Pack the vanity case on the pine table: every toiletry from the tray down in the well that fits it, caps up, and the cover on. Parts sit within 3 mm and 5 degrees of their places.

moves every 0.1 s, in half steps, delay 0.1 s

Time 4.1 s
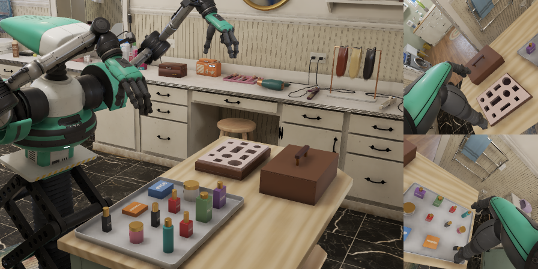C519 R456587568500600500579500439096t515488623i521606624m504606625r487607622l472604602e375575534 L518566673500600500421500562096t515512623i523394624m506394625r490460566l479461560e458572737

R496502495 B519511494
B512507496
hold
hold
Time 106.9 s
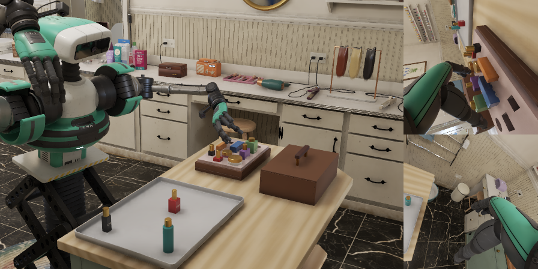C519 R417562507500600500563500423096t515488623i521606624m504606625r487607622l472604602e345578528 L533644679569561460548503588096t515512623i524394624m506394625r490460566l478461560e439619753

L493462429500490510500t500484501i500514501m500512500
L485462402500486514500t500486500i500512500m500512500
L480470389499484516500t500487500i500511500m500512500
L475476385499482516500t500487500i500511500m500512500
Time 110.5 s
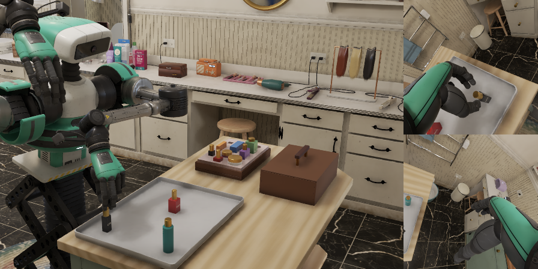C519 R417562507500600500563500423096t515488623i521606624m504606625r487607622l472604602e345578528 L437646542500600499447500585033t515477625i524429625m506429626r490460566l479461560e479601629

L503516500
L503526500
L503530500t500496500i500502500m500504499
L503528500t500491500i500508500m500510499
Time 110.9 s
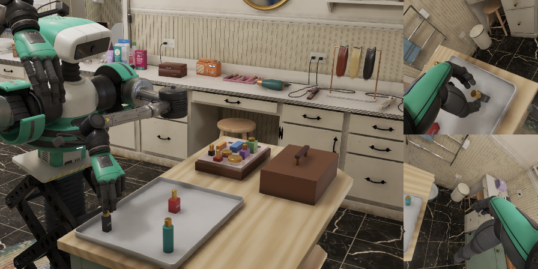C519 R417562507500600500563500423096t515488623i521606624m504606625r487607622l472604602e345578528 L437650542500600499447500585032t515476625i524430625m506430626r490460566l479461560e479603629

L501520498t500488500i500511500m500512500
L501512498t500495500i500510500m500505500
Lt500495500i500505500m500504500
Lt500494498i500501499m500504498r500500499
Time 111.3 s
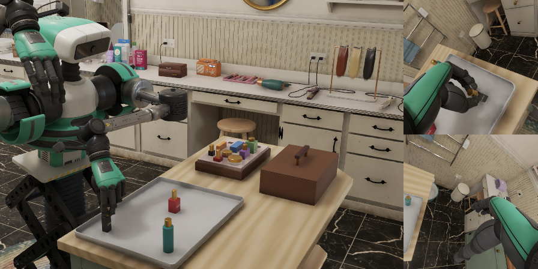C519 R417562507500600500563500423096t515488623i521606624m504606625r487607622l472604602e345578528 L437652542500600499447501585013t515467625i524441625m506439626r490460566l479461560e479604629

Lt501484494i499505497m500508496r500500497l500500497
Lt502480492i498507497m499510495
Lt501483494r500500497
Lt501482493i499508497m499511495r500500497l501500498
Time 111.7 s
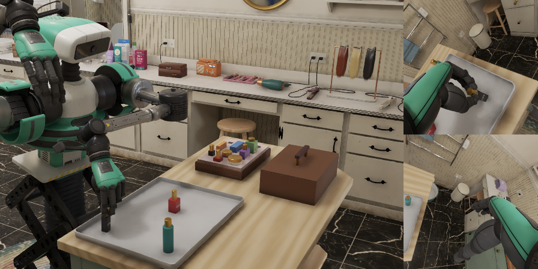C519 R417562507500600500563500423096t515488623i521606624m504606625r487607622l472604602e345578528 L437652542500600499447500585009t516464624i523441624m506440625r490460564l479461557e479604629

L503500500t501482493i499509497r500500497l501499498
L503490500t501481493m500511495r500500497l501499498
L507476505r500500497l500500498
L521458519
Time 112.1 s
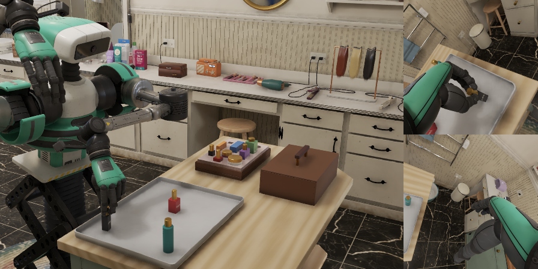C519 R417562507500600500563500423096t515488623i521606624m504606625r487607622l472604602e345578528 L437651542500600499447500585008t516464624i523442624m506440625r490460560l479460555e479604629

L541448539t500483493i499508497r500499497l500500498e534466538
L559446558502498501500
L570454571t500480492i498509497m500512495l500499498
L576462580t501478491i498509497m500513494r499499499
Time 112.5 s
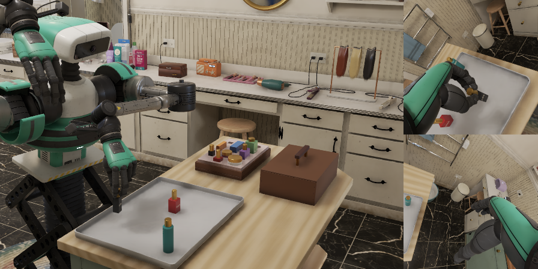C519 R417562507500600500563500423096t515488623i521606624m504606625r487607622l472604602e345578528 L448639553500600499446500584008t516464623i524442624m506440625r491459557l479460552e488598641

L577468583l500499499e553486595
L577474585t500479492r499498499l500499499e547488604
L574478586e539492608
L573480588t500481492i498508497m499512494e530494611
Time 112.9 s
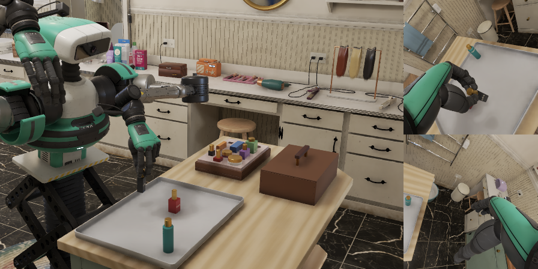C519 R417562507500600500563500423096t515488623i521606624m504606625r487607622l472604602e345579528 L461633568500600499446501584008t516464624i524442624m506440625r490458556l478458551e496597656

L574482590t500482493i498507497m499512495e523498618
L572484592t500483493m499511495e513500618
L572488592e503504622
L570490592i499507498e491502621
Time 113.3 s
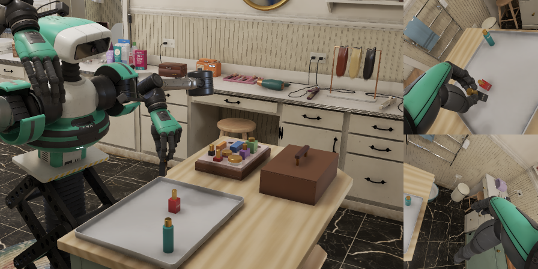C519 R417562507500600500563500423096t515488623i521606624m504606625r487607622l472604602e345578528 L475629587500600499446501584008t516464624i523442624m505440625r490457556l478458551e501597680

L569490594500498500500t500481493m500512495
L567490596t500483494
L566494597t500482493i498508497
L565494596
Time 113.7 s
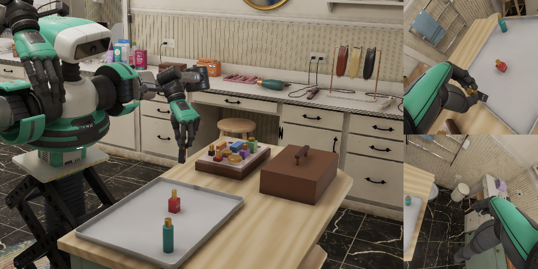C519 R417562507500600500563500423096t515488623i521606624m504606625r487607622l472604602e345578528 L488626607500600498445502584008t516464624i524442625m506440625r490457556l478458551e497599705

L563496598t499483493i498507497
L561498598t498489496i499503498m500508496
L560498600
L558500602i499503499
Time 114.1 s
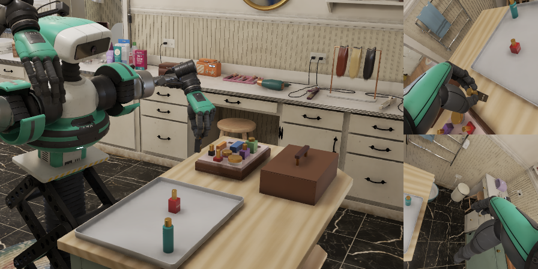C519 R417562507500600500563500423096t515488623i521606624m504606625r487607622l472604602e345578528 L500625627500600498445501584009t515464624i523442624m506440625r490457556l478458551e485601728

L558502602t499486495i499505499m500509496
L556504602502498501500t499484494i499506498m500511495e429506556
L553506603t500482493i499508497m500512494e432508545
L553508603t500481493e437510539
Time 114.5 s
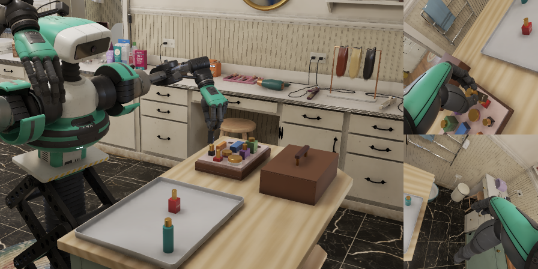C519 R417562507500600500563500423096t515488623i521606624m504606625r487607622l472604602e345578528 L511625649500600498445501583008t515464623i523442624m506440625r490457556l478458551e469601743

L550512603e442508530
L549512605t500480492m500513494e450508523
L546518605t500479492i498508497
L546522605t500482493i499507498m499512495
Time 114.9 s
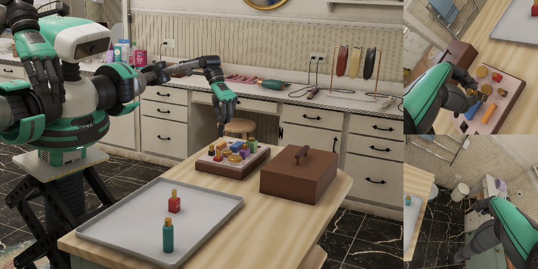C519 R417562507500600500563500423096t515488623i521606624m504606625r487607622l472604602e345578528 L521626670500600498445501583008t515464624i524443624m506440625r490457556l478458551e456603750

L544532601t500480492i498508497m499513494
L536542591t500479491
L529550574t500480492i498507497e475510507
L517546546e485508504
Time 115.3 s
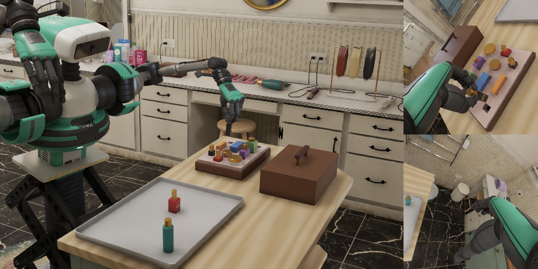C519 R417562507500600500563500423096t515488623i521606624m504606625r487607622l472604602e345578528 L529634692500600498445501583008t515464623i523443624m506440625r490457556l478458551e447604753

L509538518t499488496i499504499m500510496e494506501
L503520502t499487496
L501510498t499488496
Li500504499m499509496
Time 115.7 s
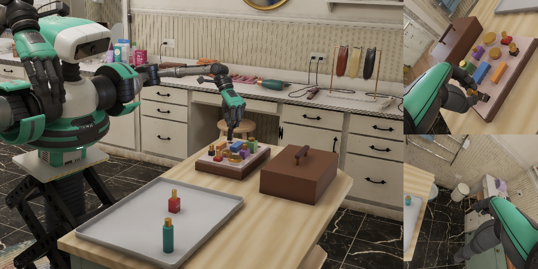C519 R417562507500600500563500423096t515488623i521606624m504606625r487607622l472604602e345578528 L530639695500600498445501583009t515465624i523442625m507440625r490457556l478458551e446605753

Lt499488496i500503499
L501504498501500498500t499489496
L501504498500506497500i499502499
L500506500499514494500t499490497
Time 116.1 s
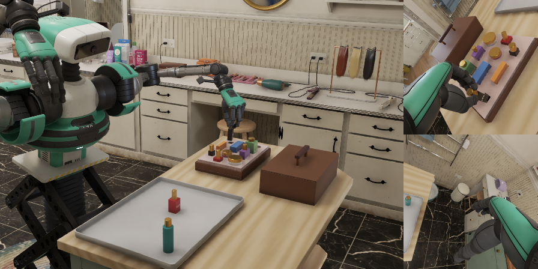C519 R417562507500600500563500423096t515488623i521606624m504606625r487607622l472604602e345578528 L530639695501600499445501583009t515465624i524442625m506440625r490457556l478458551e446605753

L500508500497518493500t499489497i499503499
L499510502497518493500t500487496i499504499
L500512500498512496500t500486495m500510495
L500514500
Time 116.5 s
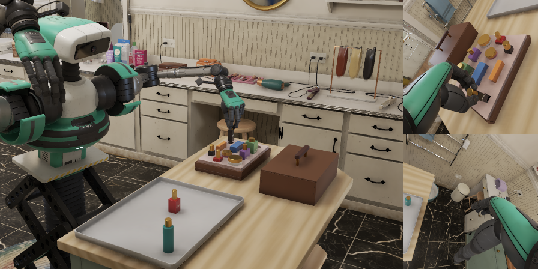C519 R417562507500600500563500423096t515488623i521606624m504606625r487607622l472604602e345578528 L530640695505600497455505589009t515465624i523442625m506440625r490457556l478458551e445606753

L501516498t500487495
L501516498
hold
Lt500485495i499504498
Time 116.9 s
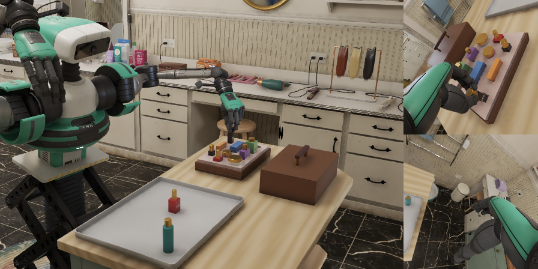C519 R417562507500600500563500423096t515488623i521606624m504606625r487607622l472604602e345578528 L530643695505600497456505590009t515465624i523442625m506440625r490457556l478458551e445607753

Lt500484495i499505498m499511495
Lt500484494
L501506498t500483494
L501516498
